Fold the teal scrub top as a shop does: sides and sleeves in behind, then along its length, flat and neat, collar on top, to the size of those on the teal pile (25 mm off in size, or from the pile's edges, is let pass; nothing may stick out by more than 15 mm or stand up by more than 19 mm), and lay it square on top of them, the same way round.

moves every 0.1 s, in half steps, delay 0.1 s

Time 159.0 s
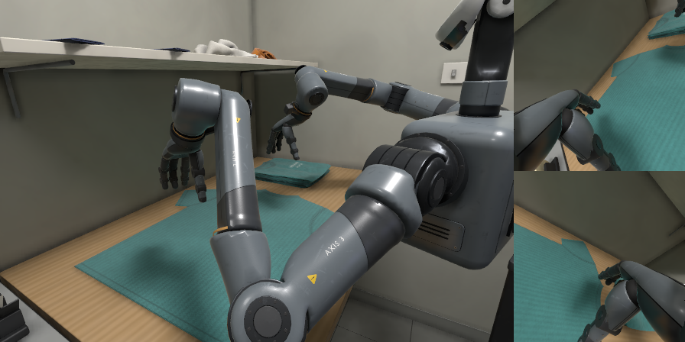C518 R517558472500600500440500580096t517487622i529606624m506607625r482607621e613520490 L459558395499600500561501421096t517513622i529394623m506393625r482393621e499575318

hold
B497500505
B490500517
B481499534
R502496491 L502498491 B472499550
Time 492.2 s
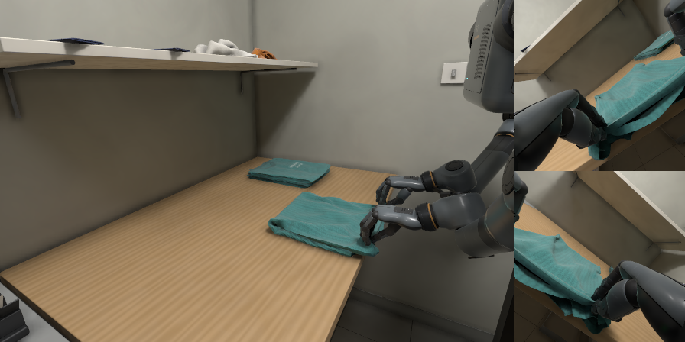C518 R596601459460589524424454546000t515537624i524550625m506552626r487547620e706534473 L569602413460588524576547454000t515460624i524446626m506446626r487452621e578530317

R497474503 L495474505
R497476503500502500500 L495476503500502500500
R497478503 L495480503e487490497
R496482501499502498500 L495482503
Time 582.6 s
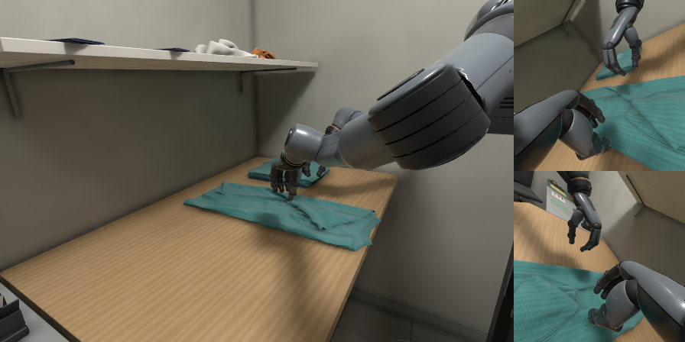C518 R543579481483598495405483474027t517525623i525568624m506569624r485569621e661542511 L518579442496599516528517405027t517475624i525432624m506431625r485431621e543514325

hold
hold
hold
hold
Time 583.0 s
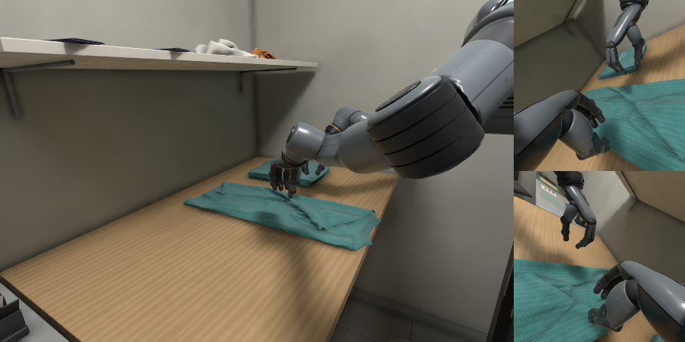C518 R543579484483598496404482478027t517525623i525568624m506569624r485569621e662543510 L518579444495598517530517406027t517475624i525432624m506431625r485431621e543517326

hold
R500504492501502498500t500494500i501506500m500506500r499507500 L500500500500498500500
R502506483501506496500t500488500i501512500m500512500r499512500
R502508477501508496500r499511500 L502500499500500500500
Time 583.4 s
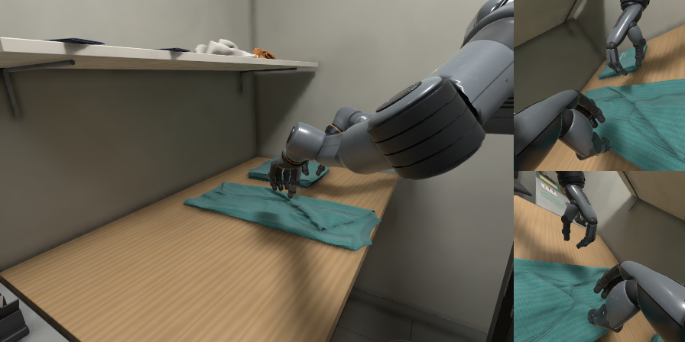C518 R543580483484599497404484479033t517522623i526571625m506572624r485572621e661543509 L518579444495598517531517406027t517475624i525432624m506431625r485431621e543517326

R505512472501510496500m500507500
R505516470500512494500
R504518468500514494500i500501500
R506522467502514493500
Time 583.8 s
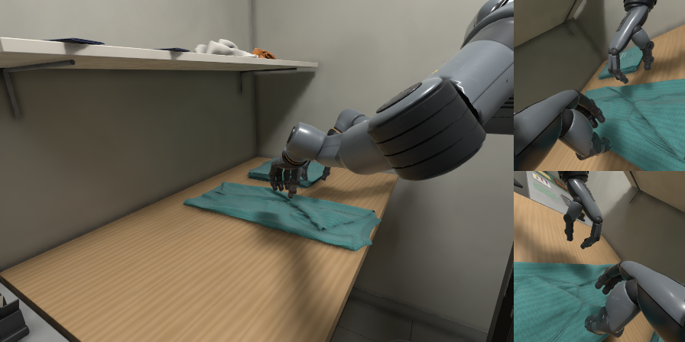C518 R544583477488599498402488487051t517513623i527580624m506581624r484581621e660547504 L518579444495598517531517406027t517475624i525432624m506431625r485431621e544517326

R505526466502514493500
R505528466500514494500
R506530467500514494500
R505532470500516494500
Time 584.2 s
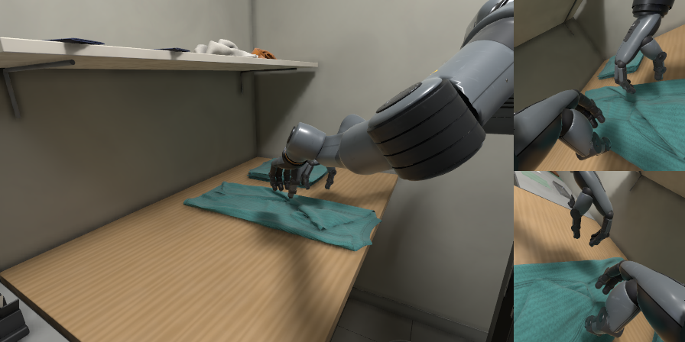C518 R545588470493600500400493498052t517513623i527581624m506581624r484581621e659553497 L518579444495598516531517406027t517475624i525432624m506431625r485431621e544517326

R505534472499516496500
R505534472499514496500
R506534474499514496500
R504536476499514496500
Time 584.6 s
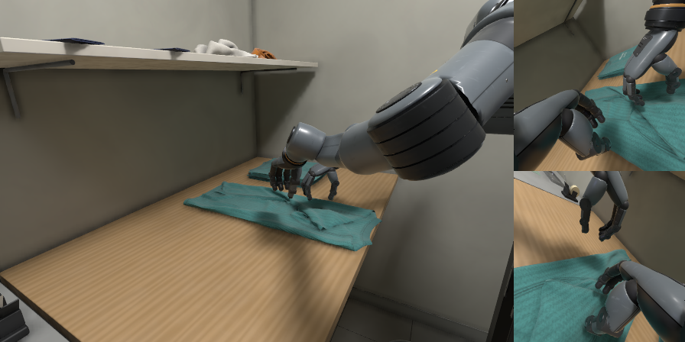C518 R546596464496600500401496509052t517513623i527581624m506581624r484581621e658557489 L518579444495598516531517406027t517475624i525432624m506431625r485431621e544517326

R503538481501514498500
R503534489
R503532495500502500500
R500528500
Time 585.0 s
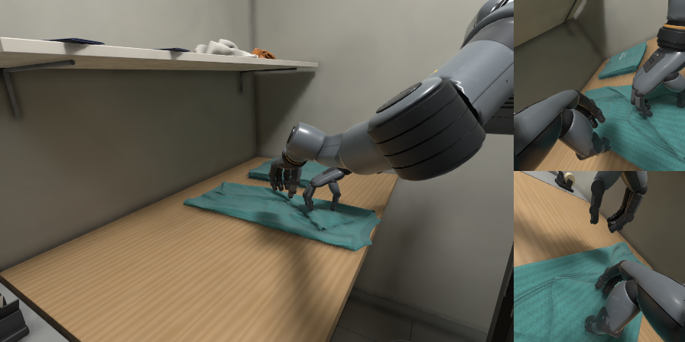C518 R547603460498600501401498517052t517513623i527581624m506581624r484581621e658559482 L518579443495598517531517406027t517475624i525432624m506431625r485431621e544517326

R500522500
R500512500
hold
hold
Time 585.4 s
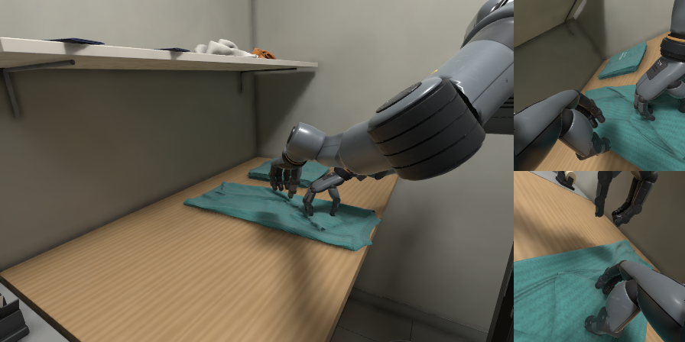C518 R547607460498600501401498517052t517513623i527581624m506581624r484581621e659559482 L518579444495598517531517406027t517475624i525432624m506431625r485431621e544517326

hold
R500504500
R500506500
R500506500t500499501
R500506500
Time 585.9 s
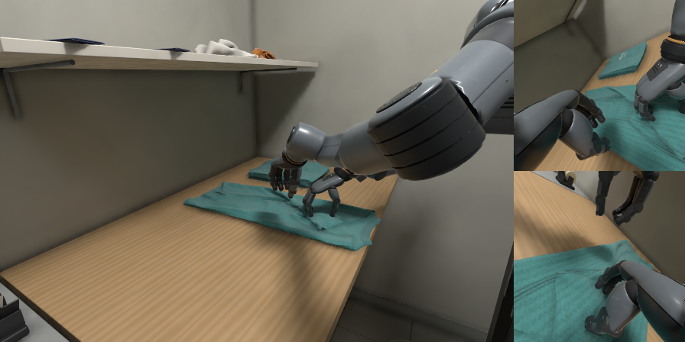C518 R547608460498600501401498517051t517513623i527581624m506581624r484581621e659559482 L518579444495598517531517406027t517475624i525432624m506431625r485431621e544517326

hold
hold
hold
R502488499
R500474500
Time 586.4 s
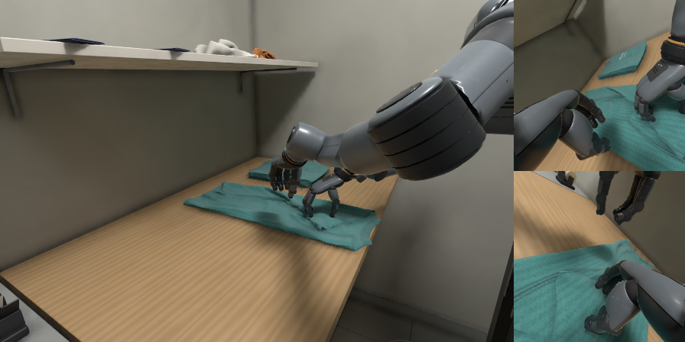C518 R547608460498600501401498517052t517513624i527581624m506581624r484581621e659559481 L518579444495598517531517406027t517475624i525432624m506431625r485431621e544517326

R499462502501500502500
R499456504501498504500t500500499
R500454506501496504500
R498454509501494504500e498492525
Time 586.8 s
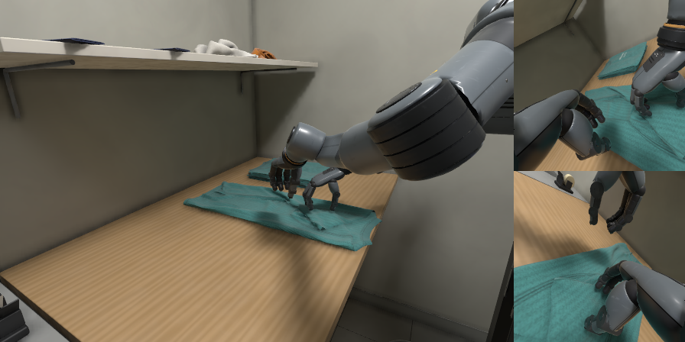C518 R547601461496600501401496516052t517512624i527581624m506581624r484581621e659559482 L518579444495598517531517406027t517475624i525432624m506431625r485431621e544517326

R496454516501490504500e498488532
R496454526499486504500
R495454534500484506500
R494458541500480506500
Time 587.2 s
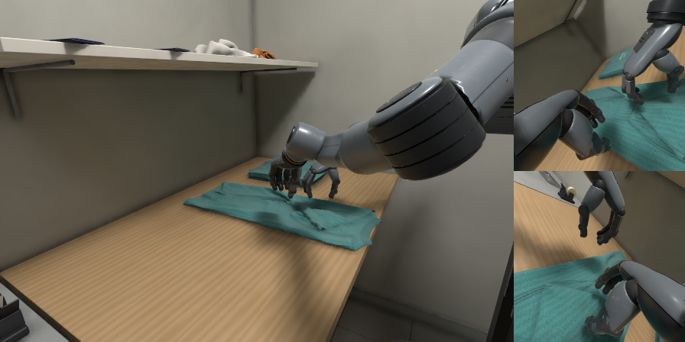C518 R546591464493600501401493509052t517512623i527581624m506581624r484581621e659557489 L518579444495598517531517406027t517475624i525432624m506431625r485431621e544517326

R494464547500478508500
R492468550500478508500
R492476550500476506500
R492480550500478506500
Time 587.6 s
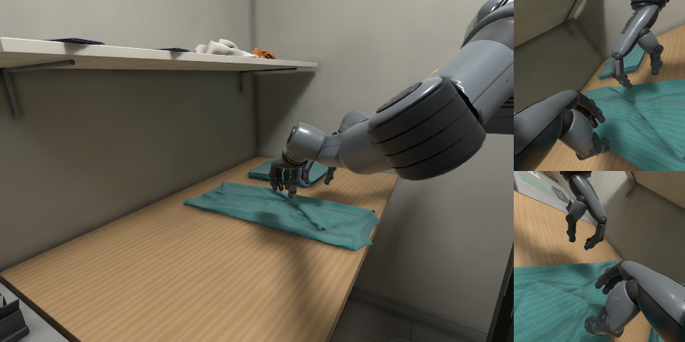C518 R545583474488599500401488494052t517512623i527581624m506581624r484581621e661551499 L518579444495598517531517406027t517475624i525432624m506431625r485431621e544517326

R493484545498482507500
R495488536497484505500
R499496521499490502500
hold
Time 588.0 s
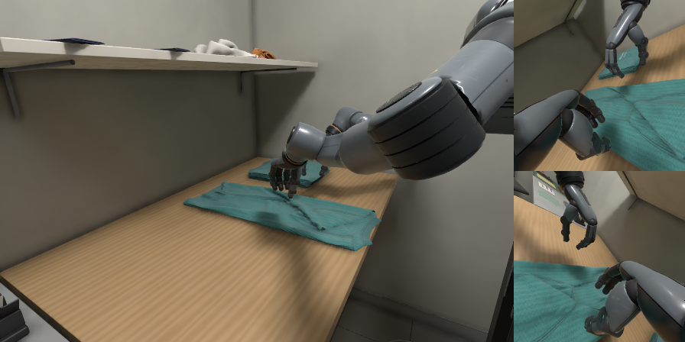C518 R543579483483599496404483479052t517512623i527581624m506581624r484581621e661543509 L518579444495598517531517406027t517475624i525432624m506431625r485431621e544517326

R500500500
hold
R498500501t500503500i500497500m500497500r500497500 L498500501t500503500i500497500m500497500r500497500
R489500507502508499500t500505500i500495500m500495500r500495500 L492500508498494501500t500507500i501492500m500493500r499493500
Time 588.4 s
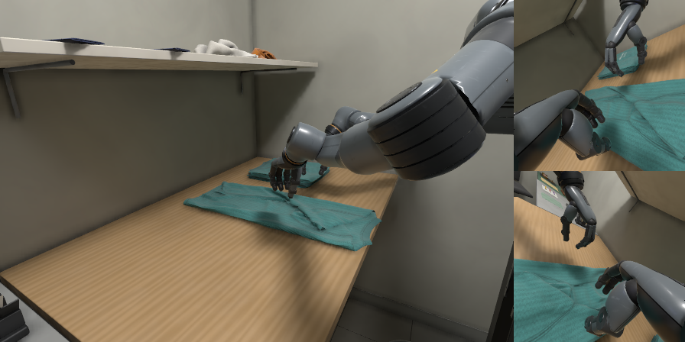C518 R543579484483598496404483478052t517512623i527581624m506581624r484581621e662542510 L518579444495598517531517406027t517475624i525432624m506431625r485431621e544517326

R480502511501514498500 L484502517498488499500t500507500
R471504516500520494500t500501500i500500501m500500501r500497500 L473504522495482497500
R464506520500524494500t500510499i500495500m500498500 L467506525493478498500
R459506523500528494500t500501500i500498500r500499500 L462506530493476498500
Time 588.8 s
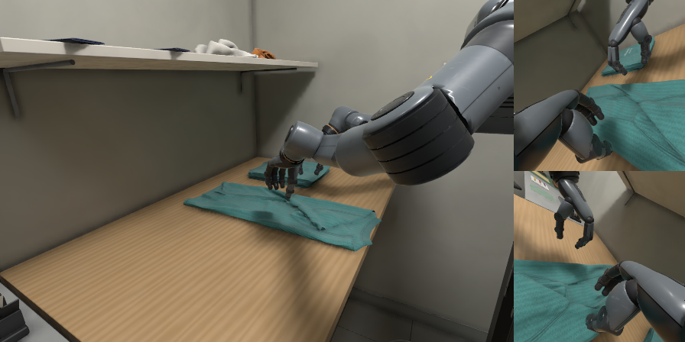C518 R539580486485599498402485487044t517516623i526577625m506577625r485576621e658545508 L514580446494599514538515409041t517482624i526424624m506424625r485425621e543520330

R457506526500530492500t500507499i500494499m500496499 L459504533493474498500
R454504529500532492500t500498501i500501500m500499500 L458504536493472496500
R452506529500534492500 L458506536493472496500e485516560
R454506529500532492500 L458506536493472498500
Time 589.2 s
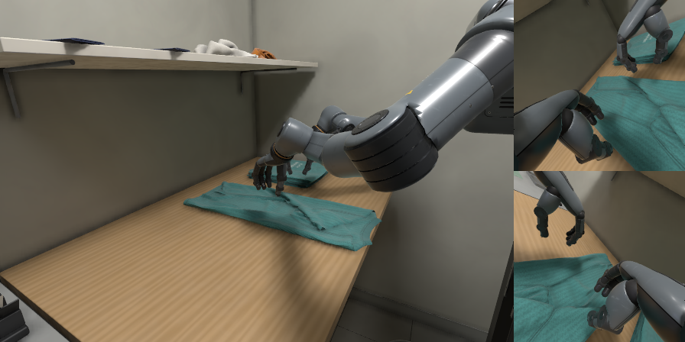C518 R530581492491600500401491509035t517522623i526572624m506574624r485575621e647548503 L506581453495600508556509417042t517482624i526424624m506424625r485424621e541526341

R455506526500532492500 L459506533493472498500
R459504525500530494500 L462504530495474495500
R462504522498526494500 L468504527497478495500
R470504518499520496500 L473502524497482497500
